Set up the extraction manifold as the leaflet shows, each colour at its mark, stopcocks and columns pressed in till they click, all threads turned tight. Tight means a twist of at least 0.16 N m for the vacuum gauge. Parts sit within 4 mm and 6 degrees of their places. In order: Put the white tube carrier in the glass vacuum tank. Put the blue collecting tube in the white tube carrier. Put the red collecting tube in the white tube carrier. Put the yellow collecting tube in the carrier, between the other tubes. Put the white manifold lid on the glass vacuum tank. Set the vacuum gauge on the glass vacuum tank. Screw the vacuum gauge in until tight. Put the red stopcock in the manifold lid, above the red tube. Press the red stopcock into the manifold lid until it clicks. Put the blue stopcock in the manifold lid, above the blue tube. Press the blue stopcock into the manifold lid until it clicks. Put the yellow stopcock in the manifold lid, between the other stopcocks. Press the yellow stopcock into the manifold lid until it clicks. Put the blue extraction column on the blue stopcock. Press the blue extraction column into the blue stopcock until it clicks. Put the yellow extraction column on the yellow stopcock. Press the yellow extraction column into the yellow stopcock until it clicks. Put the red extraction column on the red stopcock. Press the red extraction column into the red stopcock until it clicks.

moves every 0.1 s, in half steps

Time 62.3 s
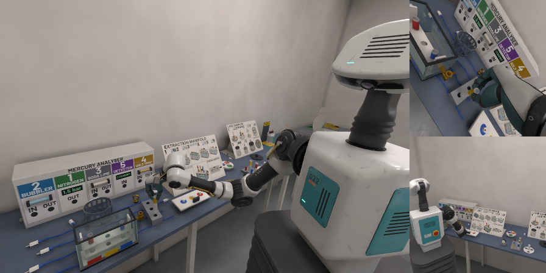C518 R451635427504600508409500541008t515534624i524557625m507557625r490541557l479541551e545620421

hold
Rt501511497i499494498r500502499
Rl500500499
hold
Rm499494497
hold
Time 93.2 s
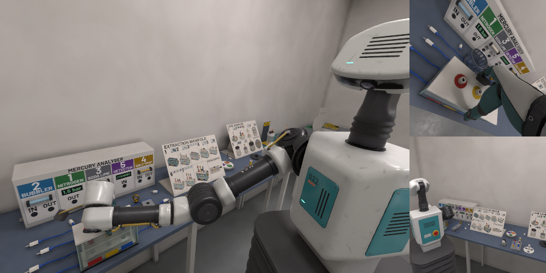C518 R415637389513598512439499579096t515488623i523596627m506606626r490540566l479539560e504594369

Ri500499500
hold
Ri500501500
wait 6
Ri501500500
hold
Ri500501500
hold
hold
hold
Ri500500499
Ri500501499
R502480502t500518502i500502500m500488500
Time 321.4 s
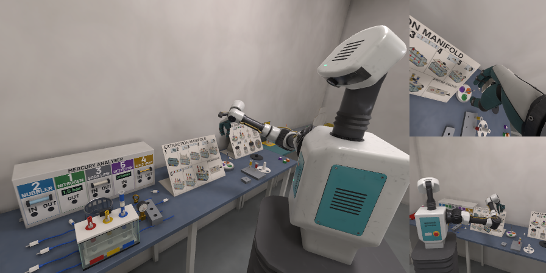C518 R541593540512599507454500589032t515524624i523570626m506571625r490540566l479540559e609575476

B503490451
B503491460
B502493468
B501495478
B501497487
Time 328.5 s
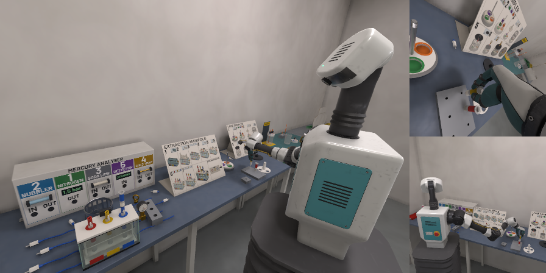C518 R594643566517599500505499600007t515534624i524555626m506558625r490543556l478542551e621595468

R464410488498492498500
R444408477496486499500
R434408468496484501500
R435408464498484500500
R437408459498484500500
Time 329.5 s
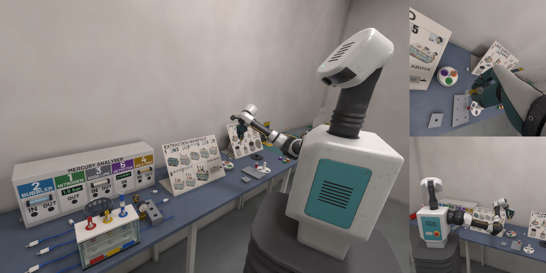C518 R565598548516599501476502597007t515534624i524555626m506558625r490543556l478542551e618585474

R465438461499486504500
R477458473498492502500
R490476485
R495490493500498500500
hold
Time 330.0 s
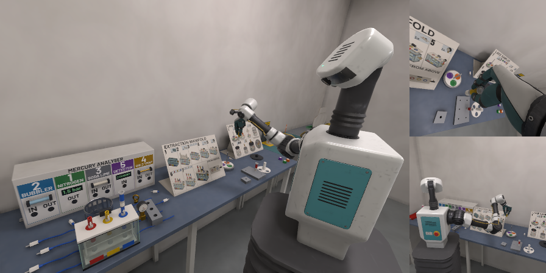C518 R561591543515599502471503596007t515534624i524555626m506558625r490543556l478542551e614584475

hold
hold
B500500504
B500500512
B500500521
B500500528
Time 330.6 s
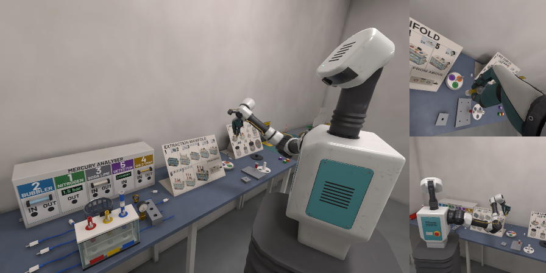C518 R555590543514599502468502595007t515534624i524555626m506558625r490543556l478542551e611584476

B500500536
B500500544
B500500552
B500501558
B499501563
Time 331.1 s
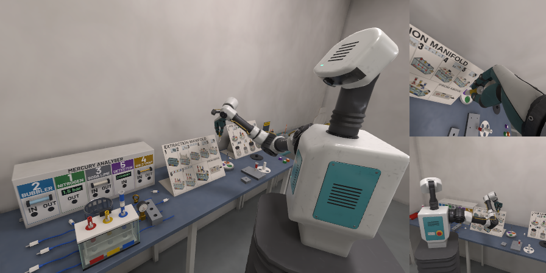C518 R524591535514599505452503588007t515534624i524555626m506558625r490543556l478542551e590584479

B499500569
B500500574
B500500577
B500500579
B500500581
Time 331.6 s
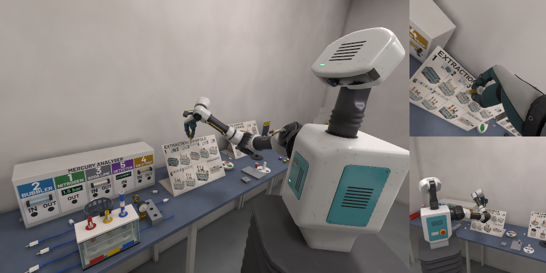C518 R479591512512599508430503571007t515534624i524555626m506558625r490543556l478542551e557584477

B500501584
B499501585
B499500582
B499500582
B500500579
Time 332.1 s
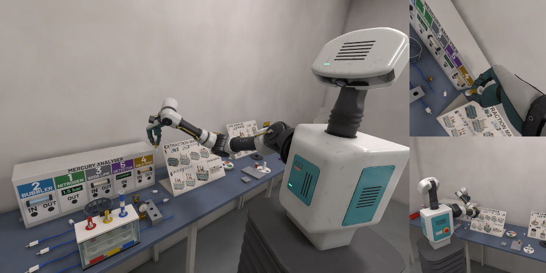C518 R437591473509599512411503546007t515534624i524555626m506558625r490543556l478542551e523584463

B500501575
B500500573
B500500567
B500500562
B500501556
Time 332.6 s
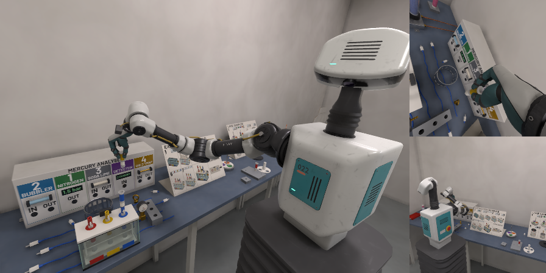C518 R412591431506599514402503521007t515534624i524555626m506558625r490543556l478542551e498584444

B499501549
B499500541
B500500534
B500500527
B500500518
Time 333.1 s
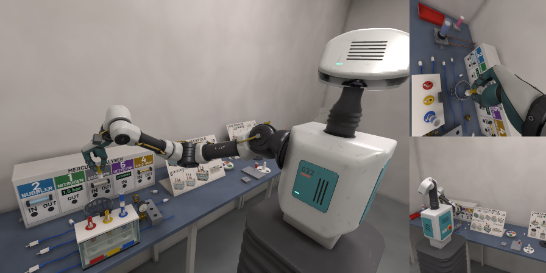C518 R404591405503599514400503507007t515534624i524555626m506558625r490543556l478542551e487584430

B500500510
hold
R504496499
hold
hold
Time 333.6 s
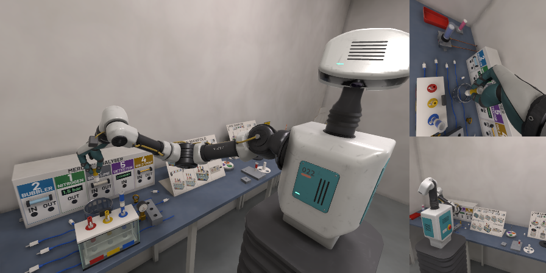C518 R403591402503599514400502505007t515534624i524555626m506558625r490543556l478542551e486584429

hold
hold
R519512481502492500500
R538528461502484502500
R555540449504480501500
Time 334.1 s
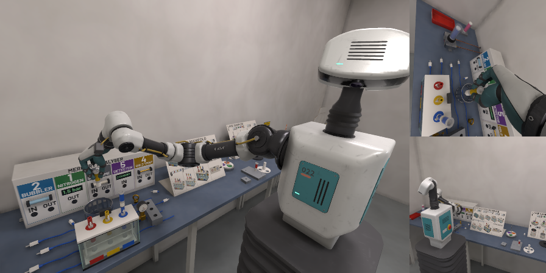C518 R408595397501599516400502498007t515534624i524555626m506558625r490543556l478542551e488584432

R561544448504478499500
R550548458502482500500
R530548475500490500500
R512542488500496498500
R503532495500498498500
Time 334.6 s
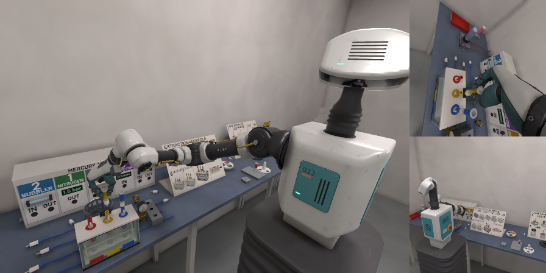C518 R417607390500598518401503487007t515534624i524555626m506558625r490543556l478542551e494587439

R500516498
hold
hold
hold
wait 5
R499498496t502512497i498493497
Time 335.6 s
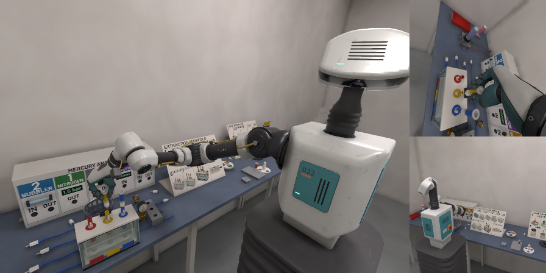C518 R417609390500598518401503487007t515534624i524555626m506558625r490543556l478542551e494587439

hold
R501498496
hold
hold
hold
R502504498498500500500
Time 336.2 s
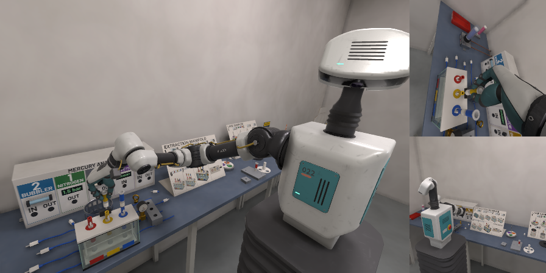C518 R416609390500598518401503487007t515534625i524555626m506558625r490543556l478542551e494588438

R501510496
R502512498498500502500
R501512496
R504514497
R502512498
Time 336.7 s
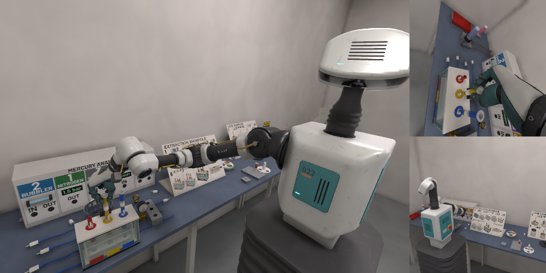C518 R416613389499599516401501487007t515534625i524555626m506558625r490543556l478542551e496589439

R502506498
hold
R502498498
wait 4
R502500498
hold
R502502498
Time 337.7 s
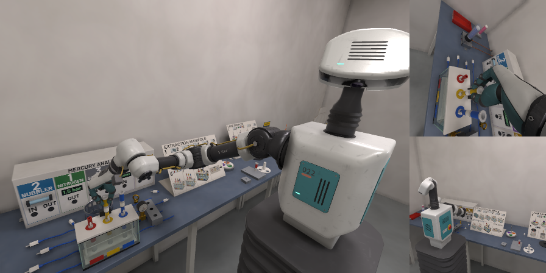C518 R417614389499599516401501487007t515534625i524555626m506558625r490543556l478542551e496590439

Rt501509497i499495498m500496498
R502498498t500503499i500498499m500499499
Rt500499500i500501500m500501500
R500496498t500497500i500503500m500503500
R500492498t500495500i500505500m500505500
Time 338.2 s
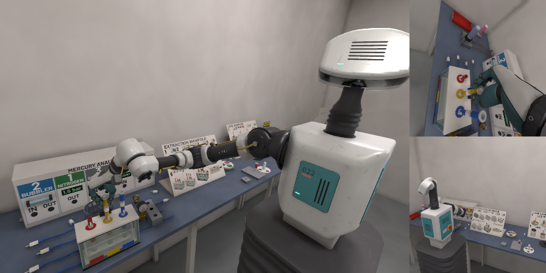C518 R416614389499599516401501487012t515532625i524557625m506561625r490543556l478542551e496590439

R502488498t500489500i500514500m500511500r500499504l501498502
R502480498t500493500i500511500m500508500r500499503l500499503
R500468498t500497500m500504500r500498506l500498506
R495458497496500499500t500504500i500499500m500498500r500499508l500499507
R484464499488500498500t500509499i499496500r500499506l501499504
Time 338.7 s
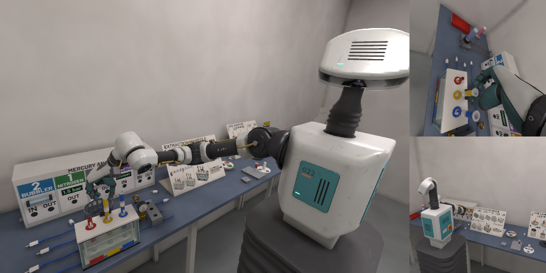C518 R416607389500599514401502487026t515526625i524568626m506568625r490540564l478539558e494586440

R474480500482500499500t500504500i500496500m500496500l501500502
R480498501486500498500t500504499m500499499
R491512497t500499500m501500500
R499518496m500499500
R501526496
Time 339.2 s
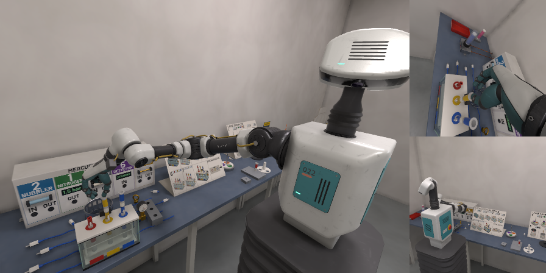C518 R412607389500600506401501486019t515531623i524565625m506565625r490540566l479539559e493580443

R500534498t500497501
R498540498t501497501
R498542498t502496502
Rt502495503
Rt503494503
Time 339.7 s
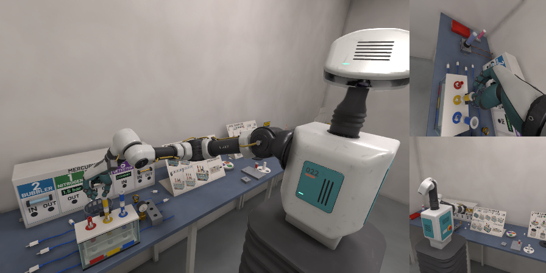C518 R413607389500600506401501486017t514533623i524565625m506565625r490540566l479539559e494583441

Rt503493503
Rt503492503
Rt503491503
Rt504491503
hold
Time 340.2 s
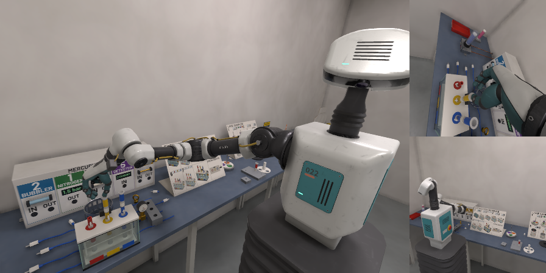C518 R412607389500600506401501486019t514531624i524565625m506565625r490540566l479539559e493583441

Rt504491503
hold
Rt504491503
hold
R498544498
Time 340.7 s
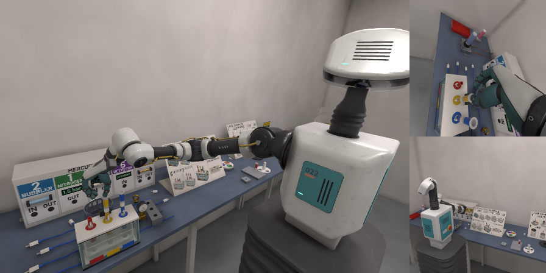C518 R412607389501600506401502486020t514529625i524565625m506565625r490540566l479539559e493583441

R496544503t505492502
R494544503
Rt504493501
hold
Rt502495501
R500544498
R500542498t501496501
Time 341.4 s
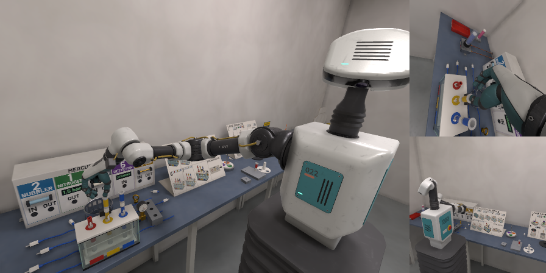C518 R412607390501600506401502486023t517527625i524565625m506565625r490540566l479539559e493582441

R502530498
R504514497502502502500t500491501i500505500m500505500
R505500495505502503500t500490501
R513490492507500503500t500489501
R525488492513500504500t499490501
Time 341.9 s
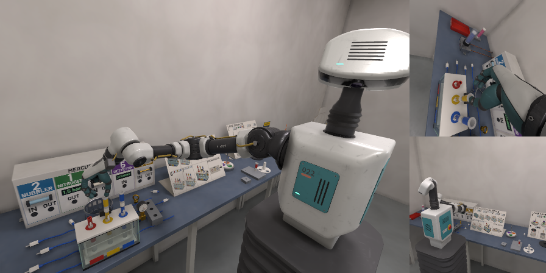C518 R412607390502600508401503487034t517520625i524569625m506569625r490540566l479539559e493580443

R533492493519498505500t499499500
R525496494t499505499
R512498496t499506499
Rt499505499
hold
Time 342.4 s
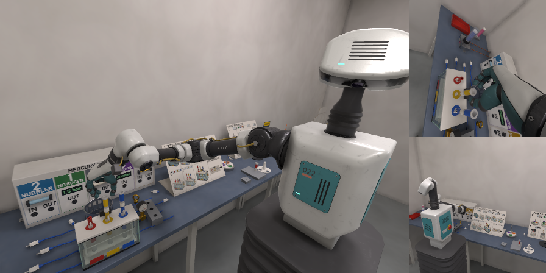C518 R417606389499599516401502486032t515523625i524569625m506569625r490540566l479539559e494584441

hold
hold
hold
R501512496502502502500
R501530496
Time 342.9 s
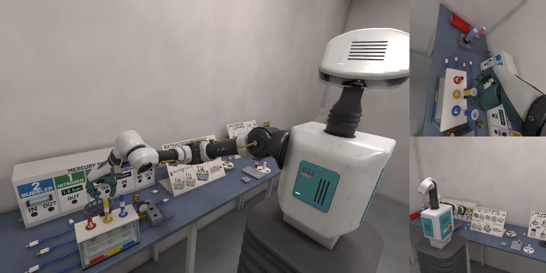C518 R417608389499599517401502487031t515524624i524570625m506569625r490540566l479539559e494586440

R500534498
R500528500t500505500i500495500m500496500
R502518498
R502508498t500505500i500494500m500496500
Rt500504500i500494500m500496500
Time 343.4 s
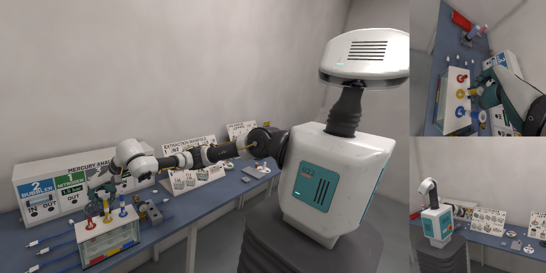C518 R416614389499599517401501487020t515529624i524564626m506565625r490540566l479539559e496591438

R502498498t500504500i500494500m500496500
Rt500504500i500494500m500496500
Rt500504500i500494500m500496500
Rt500502500i500494500m500496500
Rt500499500i499493500m500496501
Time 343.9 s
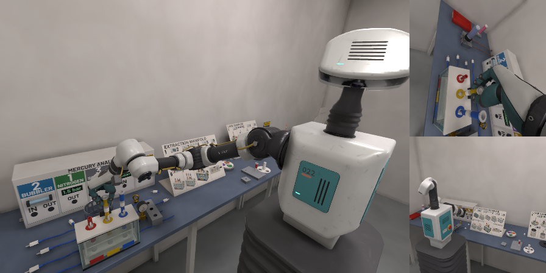C518 R416614389499599517401501487010t515532625i525555626m506559625r490540566l479539559e496591439

Rt500502499i499498499m501500500
Rt501508498i499497498m500499499
R502494498t501513497i499496498m500497498r500500497l500500498
R502490498t501511497i500499498
R502490498r500500497l501500497
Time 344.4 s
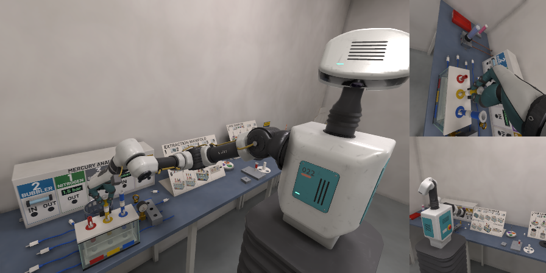C518 R416614389499599517401502487007t515534624i524553626m506559625r490540563l479539557e496591438

Rt502510497i499497498m500496498r500500497
Rt502510497i498496498m500494497l501501498
Rt502511497i498495498r500500497l500500498
Rl500500498
Rm499494497r500501497l500500498
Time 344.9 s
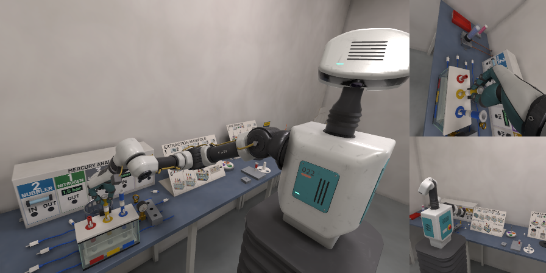C518 R416613389499599517401501487007t515535624i524554625m506560625r490540559l479540554e496591438

Rl500501498
hold
Rr500501498l500501498
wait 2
R502498500r499502499l500501500
R502500500t501508498i499497499m500495498r499501500
R502500498t500503499i500499499m500498499r500499500l501500500
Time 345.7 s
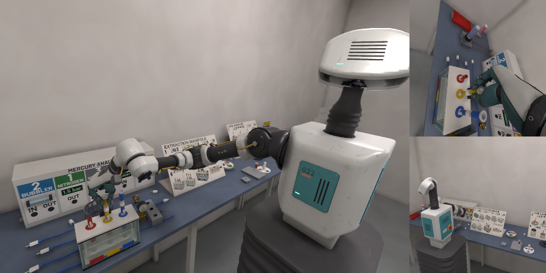C518 R416614389499599517401501487008t514534624i524554625m506560625r490542556l478542551e496591439

Rt500499500i500501500m500501500l500499500
R502496498t500497500i500503500m500503500
Rt500496500i500505500m500505500
Rt501490500i501516500m500510500r500499502l501499504
Rt501493500i500514500m500506500r500499506l501499503
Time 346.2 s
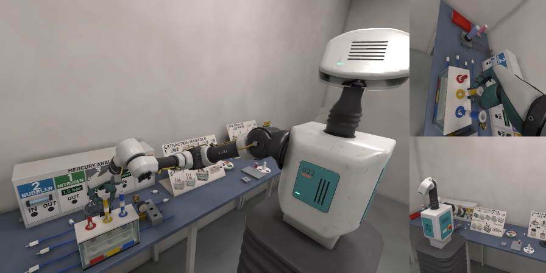C518 R416614389499599517401501487025t515526625i524565625m506568625r490540558l478540553e496591439

Ri500508500r500499505l501499506
hold
Rr500501504l500499504
Rl500500502
Rt500501500r500501503
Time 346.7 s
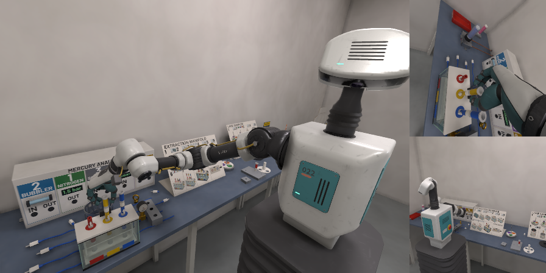C518 R416614389499599517401501487030t515524625i524569625m506569625r490541565l478539559e496591439

Rr500500502
hold
hold
R502468498l500500501
R500438500500502500500t500498500i500501500m500502500
R492422513500508500500
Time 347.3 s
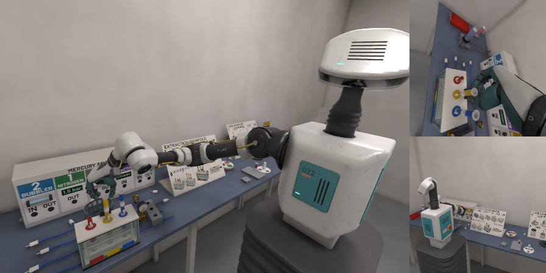C518 R416606390499599517401501488031t515524625i524570625m506570625r490541566l478539560e494587439

R484426529500516498500
R473440549500524498500
R469454560498530498500
R473468557498528498500
R483476543500522500500
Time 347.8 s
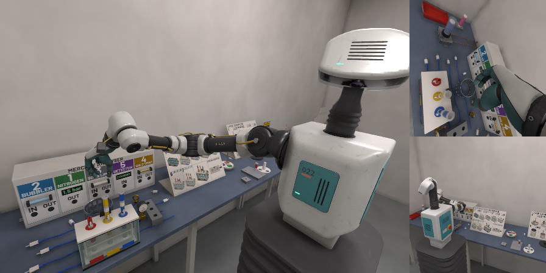C518 R409594403505599515401503510032t515523625i524570625m506571625r490541566l478539560e490577441

R491486522500512500500
hold
hold
hold
hold
R502498500 B500500498
